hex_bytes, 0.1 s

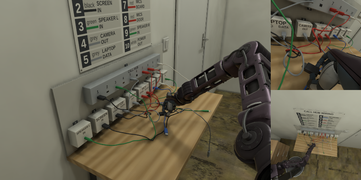R 113 495 837, -37 93 -6, -17 -1 98, 8, tips 17 24 92, 15 53 93, 5 38 53, -9 35 47, -18 35 43. Base. Camera 1422, -2 40 92, 100 5 0

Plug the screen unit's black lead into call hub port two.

80078D7B37BA80289DFFF800800800800800800800800800800800800800800800800800800
